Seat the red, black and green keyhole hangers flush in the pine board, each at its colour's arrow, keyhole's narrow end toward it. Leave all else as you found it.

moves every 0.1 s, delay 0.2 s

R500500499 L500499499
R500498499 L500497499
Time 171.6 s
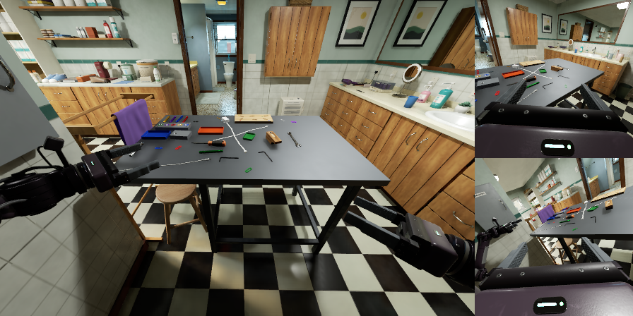C535 R560573304431507572569537562110e585625215 L435564342568507573573503432110e385607234

R500493499e500493500 L501493499e500493500
R501486499e499486500 L501487499e500487500
R501481498e499481500 L500481498e500481500
R500477498e502479501 L500476498e499478501
R500474499e504478503 L501473499e498476503
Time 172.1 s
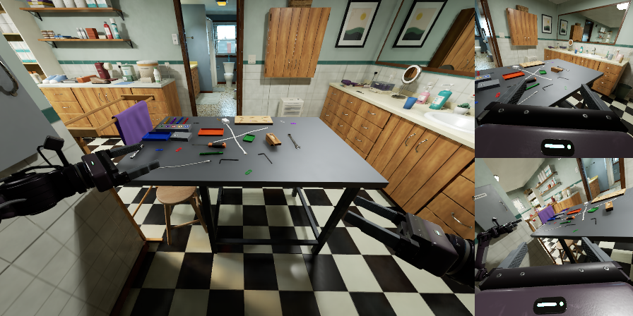C535 R560572304431507572569537562110e585625215 L435563342568507573573503432110e385607234

R500475499e503478503 L501475499e498477502
R500478499e501479500 L500479499e500479500
R500480499e500480499 L500480499e500480500
R501480499e500480500 L500479499e500480500
R501479499e500480500 L500479499e500479500
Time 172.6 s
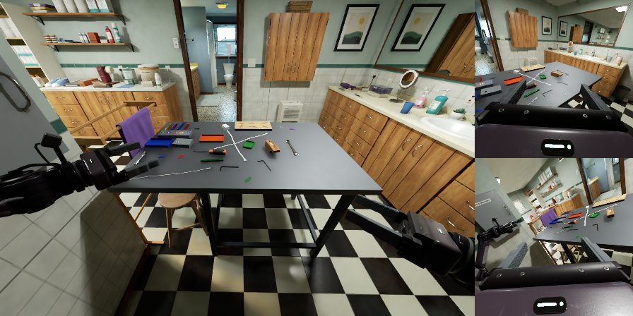C535 R560571304431507572569537562110e586626216 L435562342568507573573503432110e385607235

R500479499e500480500 L500479499e500480500
R500479499e501480500 L501478498e500479501
R500480498e500480500 L501479498e500480500
R501480498e499480500 L500480499e500480500
R501479499e500480500 L500479499e500480500
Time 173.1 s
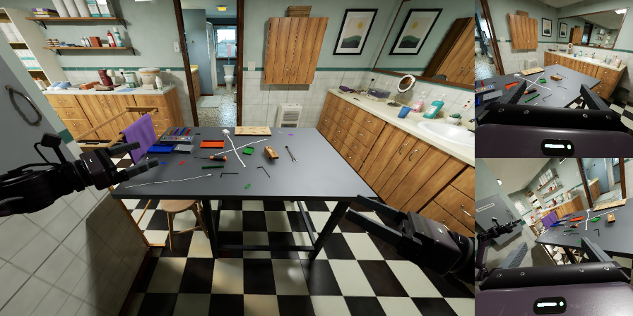C535 R560571304431507572569537562110e587625216 L435562342568507573573503432110e385606235

R500479499e500479500 L501479499e500479500
R500483499e497480498 L501482499e501481498
R500488499e495484496 L500488498e502485497
Re497492498 L500494498e502492498
R501498498
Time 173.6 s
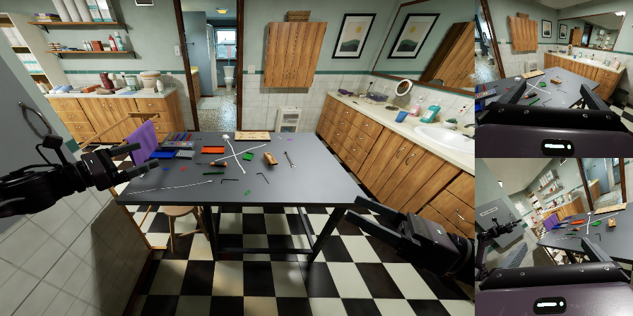C535 R560573304431507572569537562110e585625215 L435563342568507573573503432110e385607234

R501499499
hold
hold
hold
B502498505
B505493515
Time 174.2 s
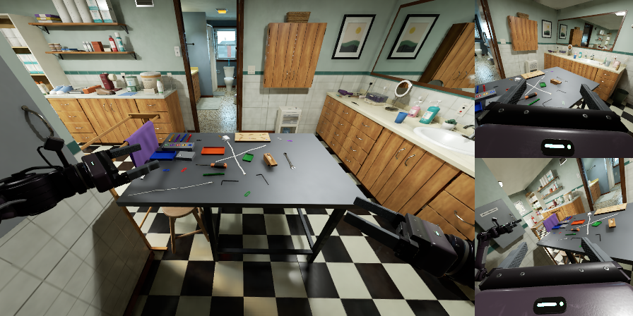C535 R560573304431507572569537562110e585625215 L435564342568507573573503432110e385607234

B509487528
B514481539
B518476550
B521472559
B523470566
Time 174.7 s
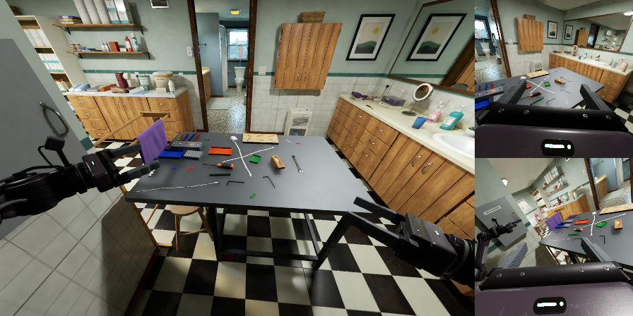C535 R560573304431507572569537562110e586625215 L436564342568507573573503432110e386607235

B525468571
B527467574
B527466575
B526466573
R500499498 B525468570
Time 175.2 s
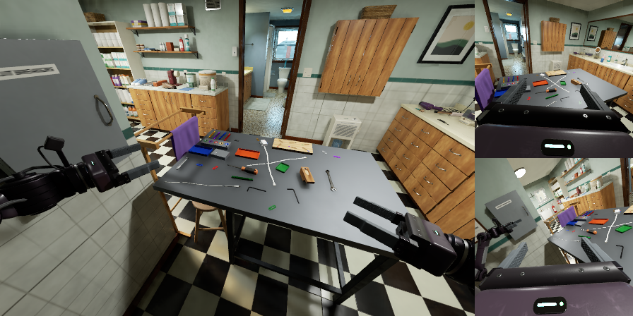C535 R560573304431507572569537562110e587625219 L435564342568507573573503432110e387607233

B523471564
B521474557
B517478549
B513483538
B509488526
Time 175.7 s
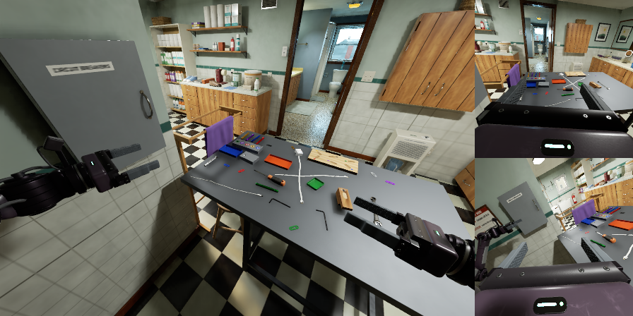C535 R560573304431507572569537562110e586625217 L435563342568507573573503432110e386607233

B504493513
B500496505
B496492506
B492484511
B488474518
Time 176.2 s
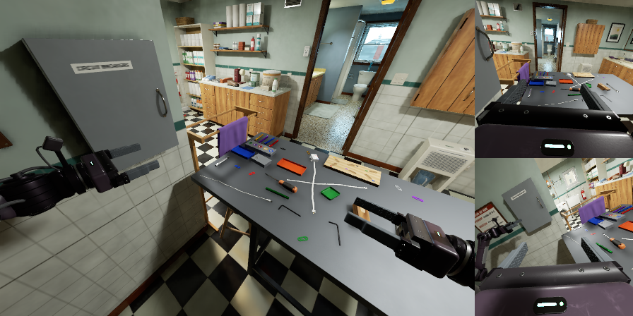C535 R560573304431507572569537562110e586625214 L435564342568507573573502432110e386607233

B485465524
B482458529
B479452533
B477447537
B475444540
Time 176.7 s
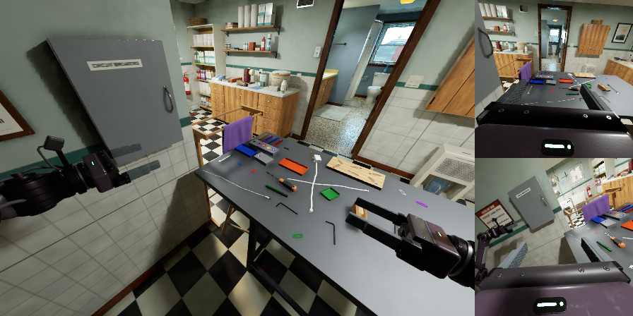C535 R561573304431507572569537562110e588625214 L436563342568507573573503432110e388607231

B474441542
B474439542
B474439542
B475440542
B476442541
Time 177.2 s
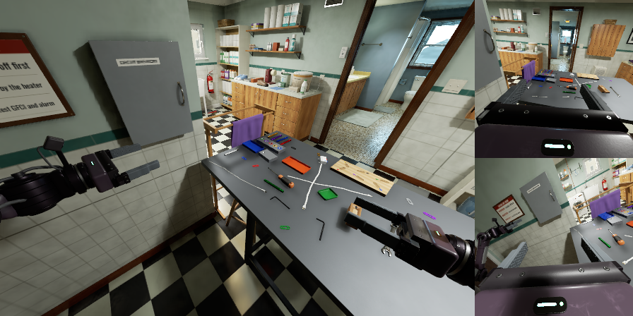C535 R560573304431507572569537562110e589625215 L435564342568507573573503432110e389607231

B477446538
B479452533
B481459529
B484466525
B488473519
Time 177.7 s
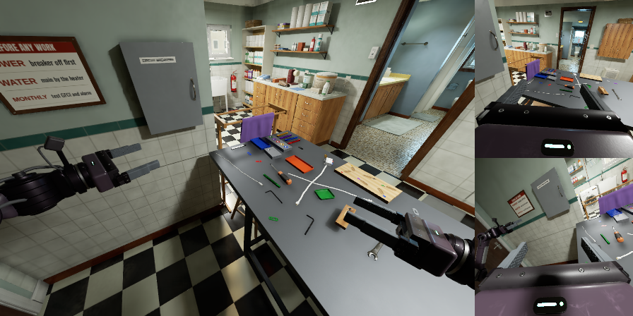C535 R560573304431507572569537562110e584625216 L435563342568507573573503432110e384607235

B492481513
B496490507
hold
hold
hold
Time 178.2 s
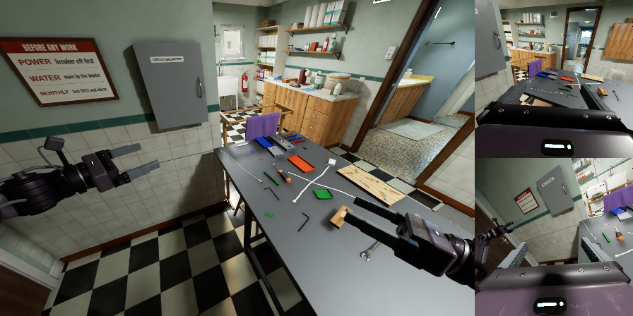C535 R560573304431507572569537562110e584625216 L435563342568507573573503432110e384607235

hold
hold
hold
hold
hold
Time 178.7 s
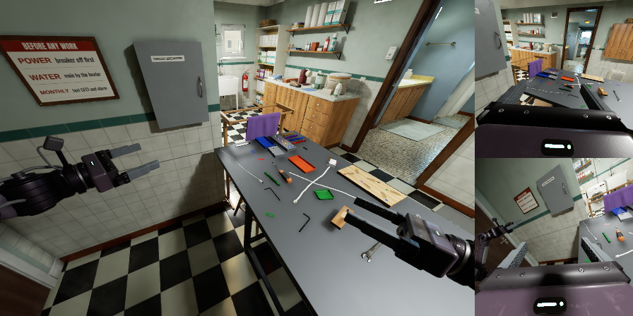C535 R560573304431507572569537562110e585625215 L435563342568507573573503432110e385607234

hold
hold
R496509506500498499460e506495489
R492519514499496497460e515488480
R489527520498493494460e532478482
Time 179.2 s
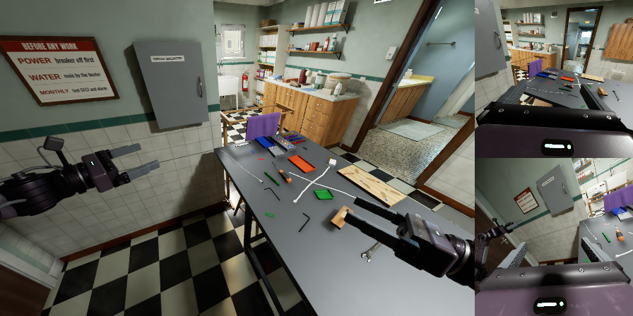C535 R560573304431507572569537563110e586624213 L435564342568507573573503432110e385607234

R486533523497489491500e542473496
R485537525497488489500e539475514
R485537526497489488460
R485537526497489488460
R485536525497490487471
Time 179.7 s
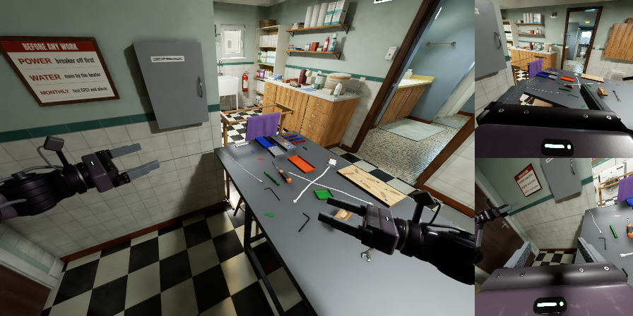C535 R552591317421521558561530573080e605612215 L435564342568507573573503432110e385607234

R486536525498490486500
R487537525499490485500e512485544
R488536525499491485500e502491546
R486536525499491486500e500488547
R486536526499491486500e498485547
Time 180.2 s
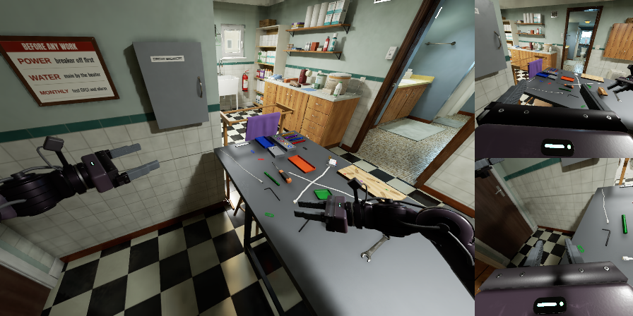C535 R544611332420544540552519583044e613603237 L435564342568507573573503432110e385607234

R488536526500491485500e494485547
R489536525501490485500e487488545
R489536524501490485500e483488543
R488537523501491486500e480489541
R490537522501492487500e480488538
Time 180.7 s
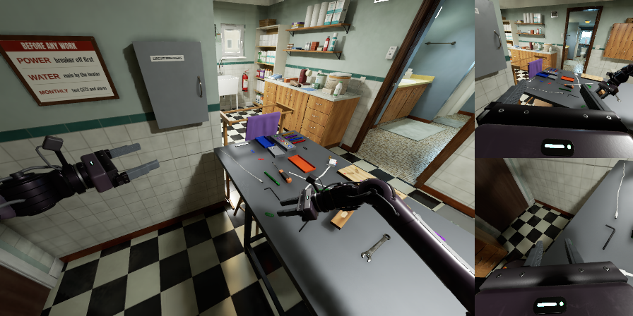C535 R537632346428565525539507592044e609596261 L435564342568507573573503432110e385607233

R493530517501494490500e482492528
R495520512501497495500e485498517
R497511505
R500503500
hold
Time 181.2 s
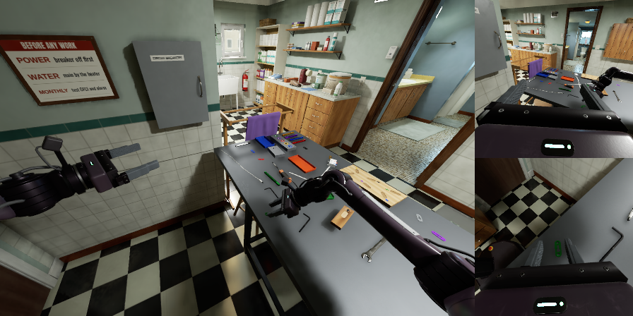C535 R532648356438576518528500596044e601592274 L435563341568507573573502432110e386607233

hold
hold
hold
hold
R501498498
hold
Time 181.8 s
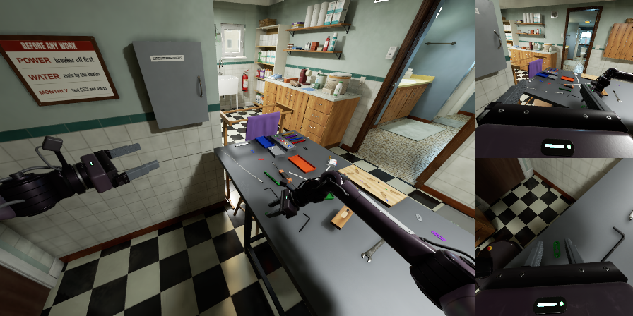C535 R532648356438576518528500596044e601593274 L435563341568507573573502432110e386607233

hold
hold
R500501499500500500488
R500503500500501500500
R501504500
R501505500500501500500
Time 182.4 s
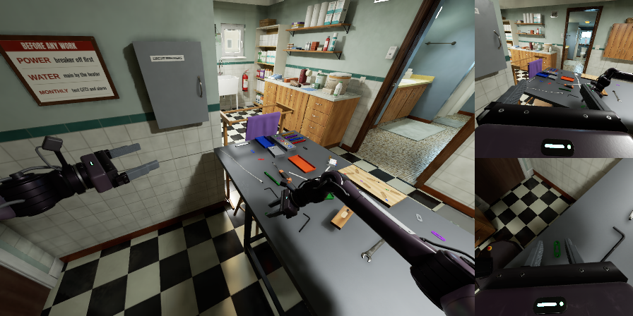C535 R532649356438576518529500596038e601593274 L435563341568507573573503432110e386607233

R501505500500501500500
R501505500500501500500
R502504500501501500500
R501504500
R501504499500501500500
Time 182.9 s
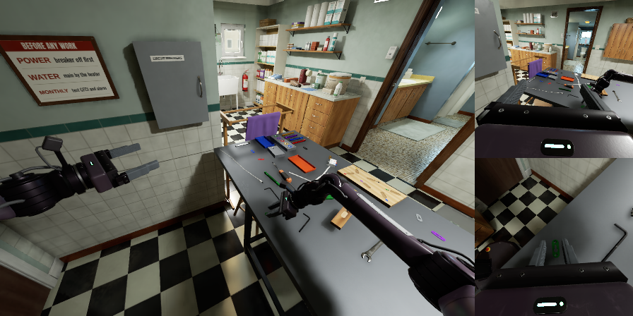C535 R533652357439576520531500595032e600594273 L435563341568507573573502432110e386607233

R500505499
R501505499
R501505499
R501505499
R500505498
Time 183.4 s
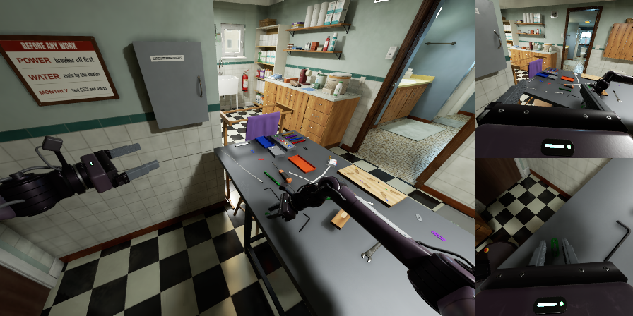C535 R533655357439577520531500595032e600595273 L435563341568507573573502432110e386607233

R500506498
R500499499
hold
hold
hold
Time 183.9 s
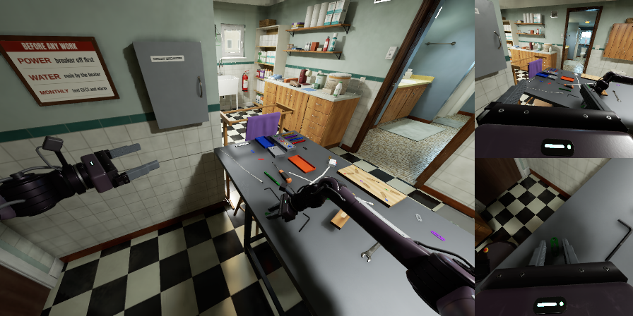C535 R533655357439576520531500595032e600595273 L435564342568507573573502432110e386607233

hold
hold
R500499498500500500468
R500500498
hold
R501500499
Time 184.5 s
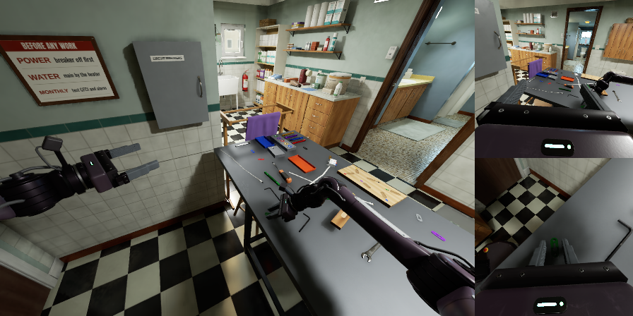C535 R533655357439577520531500595032e600595273 L435563341568507573573503432110e386607233

hold
hold
hold
hold
R502488499500502500500
R505476499500505499500
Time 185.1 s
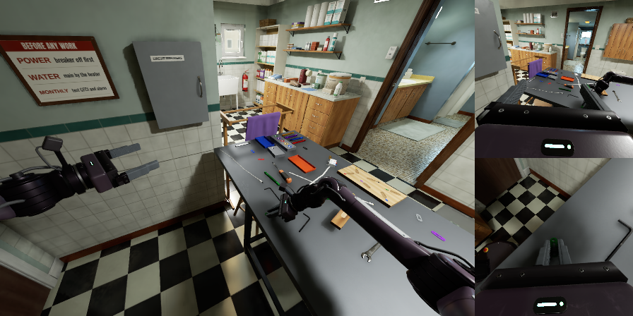C535 R533655357439577520531500595015e600595273 L435563342568507573573502432110e386607233

R509468499500510498500
R512466498499515498500
R519470497498517498500
R527477496498517497500
R534485495498517497500
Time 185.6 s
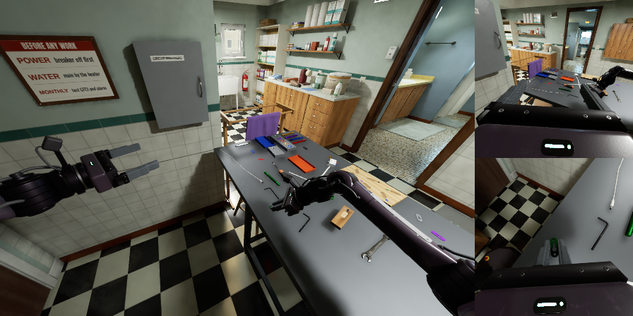C535 R539640357447579531551500586015e607591268 L435563341568507573573503432110e386607233

R538490494497517497500
R538494494497517497500
R538497493497517496500
R539498493496517496500
R539497493495517497500
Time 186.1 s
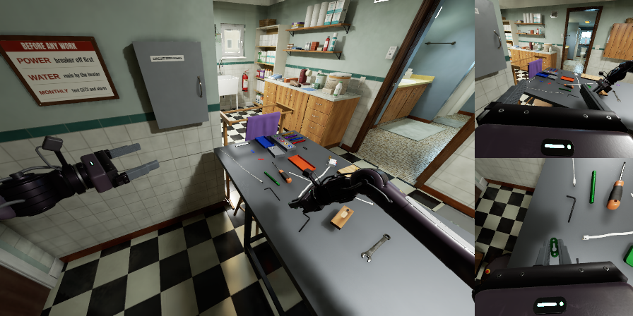C535 R558635354465584542577500564015e615587259 L435563342568507573573503432110e385607234

R539497492495517497500
R539497492495517497500
R538497491495516498500
R538497491495516498500e507486495
R538497491494517498500e507481498
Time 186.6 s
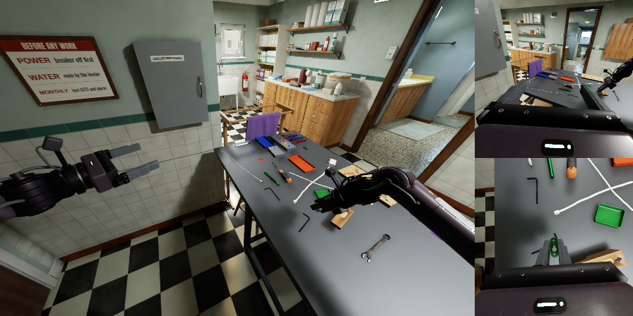C535 R582634349485590542594501533015e620582253 L435563342568507573573503432110e385607234

R538497492495516498500e505485498
R532497493497511499500e504491496
R524497494498505499500
R513498495499502499500
R504499498
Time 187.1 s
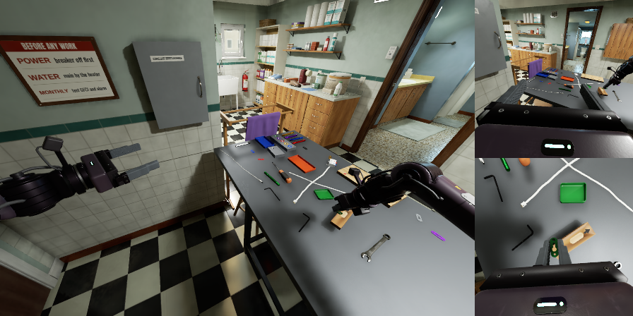C535 R599632346495593537599500513015e623574250 L435563342568507573573503432110e385607234

hold
hold
hold
hold
B498499502
B492497507
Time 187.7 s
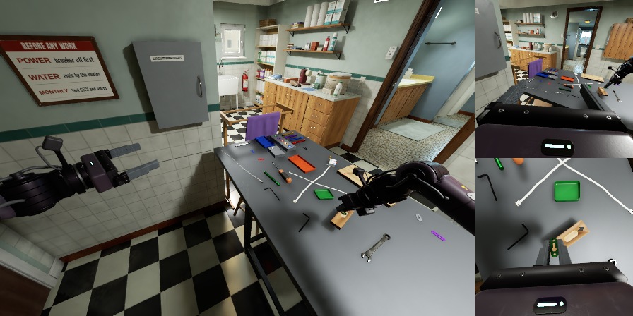C535 R600632346496593537599500513015e624574250 L435563342568507573573503432110e385607234

B483494515
R500498496 B473490523
B465487531
B458484537
B452481542
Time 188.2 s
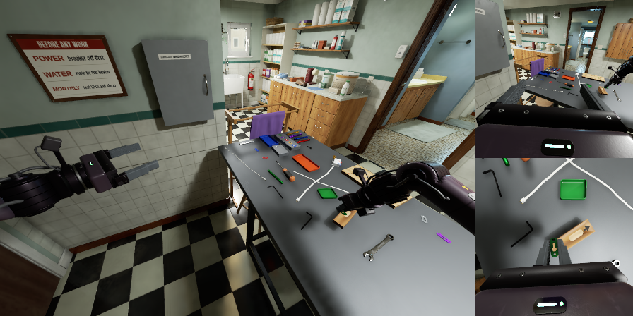C536 R599632345496593537599500513015e624574248 L435563341568507573573503432110e386607232

B447478547
B443476551
B440475554
B439475555
B438475556
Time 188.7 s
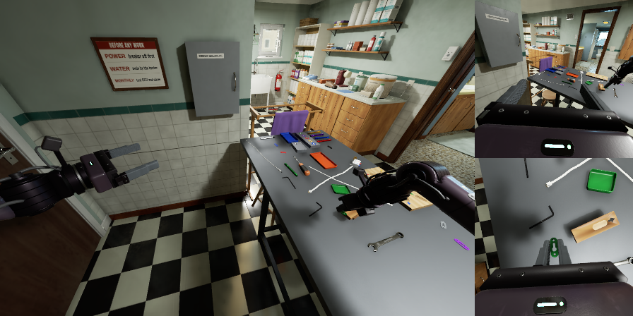C535 R600632346496593537599500513015e624574249 L435563341568507573573503432110e386607233

B439475554
B441476552
B444477550
B449480545
B455482540
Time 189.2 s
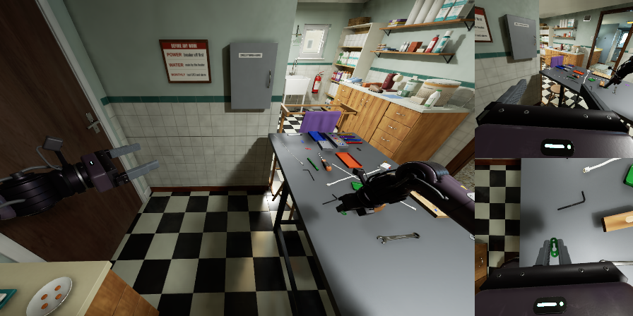C535 R600632346496593537599500513015e624574250 L435563342568507573573503432110e386607229

B462485534
B470488527
B478492519
B487495512
hold
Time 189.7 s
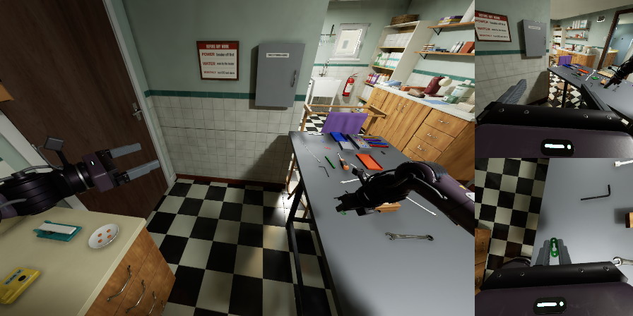C535 R599633347495593537599500513015e623574252 L435563342568507573573503432110e385607235

B499497501
B498493502
B496488504
B494483505
B491478507
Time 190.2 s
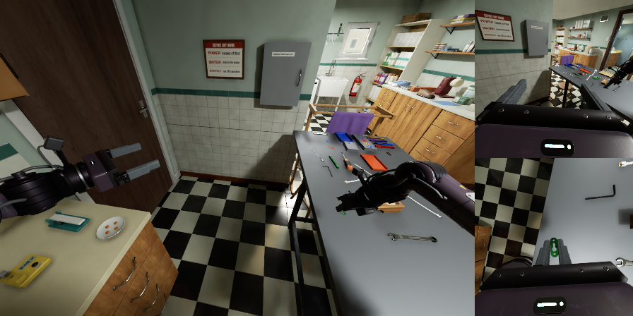C536 R600632346496593537599499513015e624574249 L435564341568507573573502432110e386607233

B490474508
B489470509
B488465511
B487461513
B485457513
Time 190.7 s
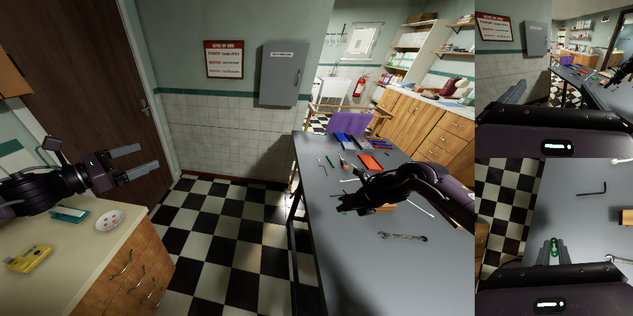C535 R600632346496593537599499513015e626574250 L435563342568507573573502432110e388607232

B484454514
B483451516
B482447517
B480444517
B479441518
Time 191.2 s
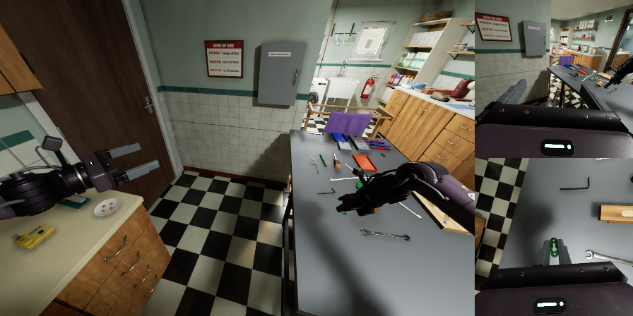C535 R600632346496593537599500513015e627574249 L435563342568507573573503432110e388607232

B479439519
B479438520
B478436520
B478434520
B477433521
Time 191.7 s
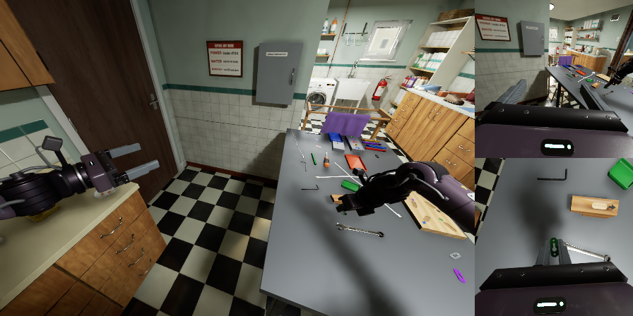C535 R600632346496593537599500513015e624574250 L435563342568507573573503432110e385607234

B477433521
B477431521
B477432521
B477432522
B477433521
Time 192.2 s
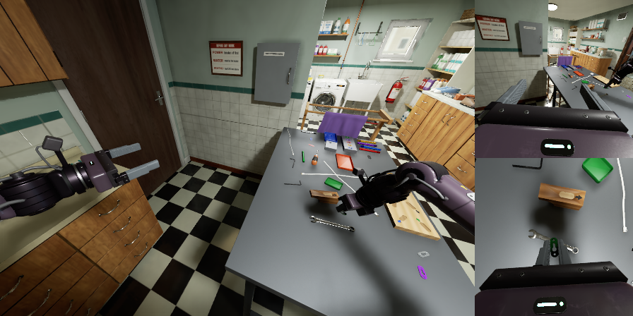C535 R600632346496593537599500513015e627574250 L435563342568507573573503432110e389607231

B477434521
B478435520
B479437520
B479439519
B479442518
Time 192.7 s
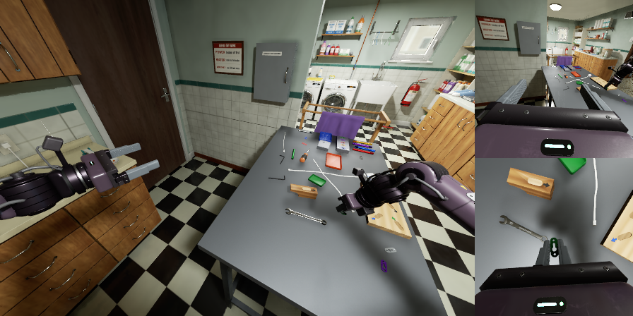C535 R599632346495593537599500513015e623574250 L435563342568507573573503432110e385607234

B481444517
B482447517
B483450516
B484453515
B485457513
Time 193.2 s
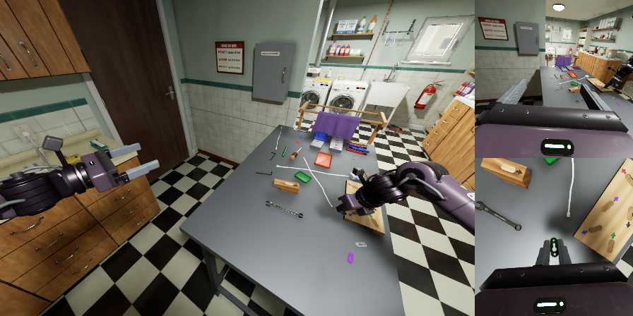C535 R599633346495593537599500513015e625574250 L435563342568507573573503432110e387607232

B486461512
B487465511
B489469510
B491474508
B492478507
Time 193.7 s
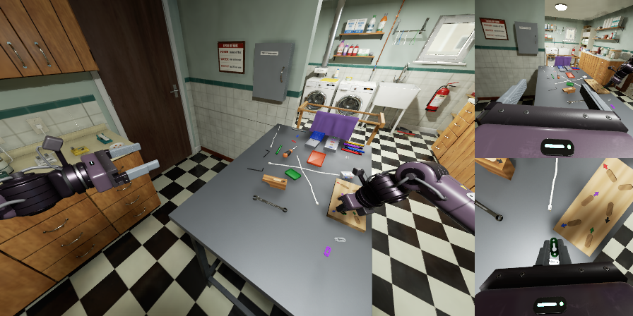C535 R599633346495593537599500513015e623574250 L435563342568507573573503432110e385607234

B494482506
B496487504
B497492502
hold
hold
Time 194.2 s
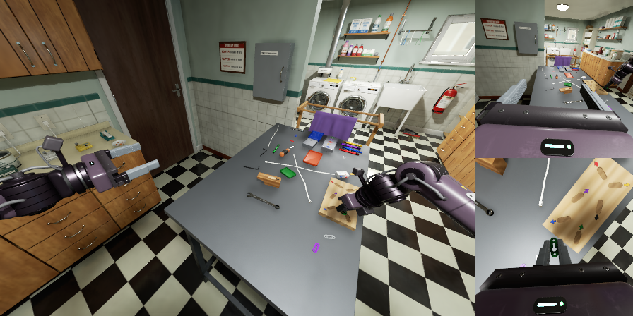C535 R599633346495593537599500513015e623574250 L435563342568507573573503432110e385607234

hold
hold
hold
hold
R506505495500501500500
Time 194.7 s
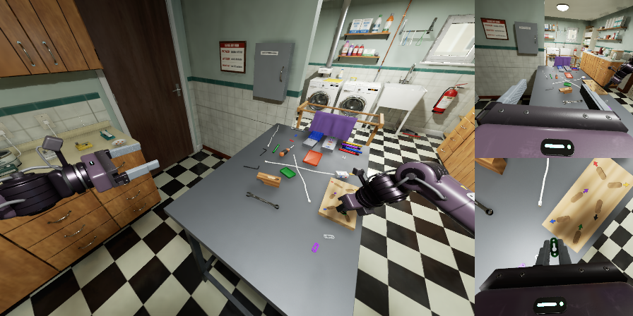C535 R600632346496593537599500513015e624574250 L435563342568507573573503432110e385607234

R512511493500504500500
R515513492500509500500
R516513491501513500500
R515513491501515500500
R515513492500515500500
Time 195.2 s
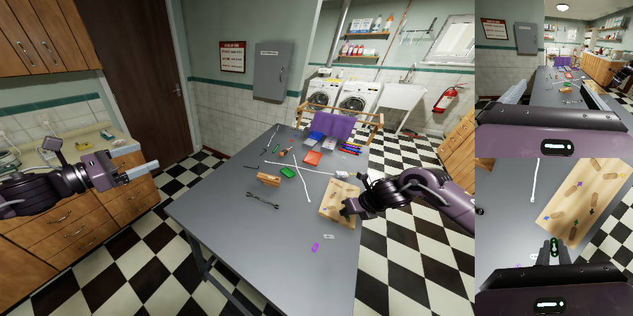C535 R606638343500593538600500501015e625574245 L435563342568507573573503432110e385607234

R514513492500515500500
R515513491500515500500
R514512492500510500500
R512511493500504500500
R507507495
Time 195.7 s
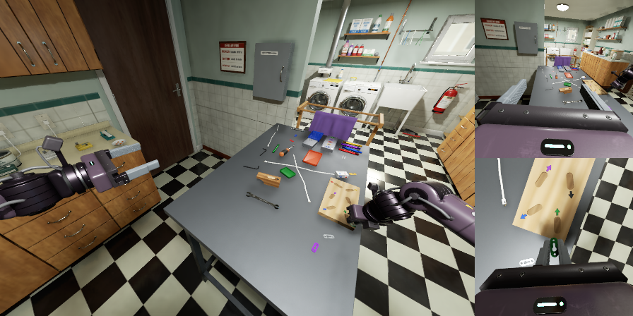C535 R614646339509593536597500475015e626574242 L435563342568507573573503432110e385607234

hold
hold
hold
hold
hold
R499499499
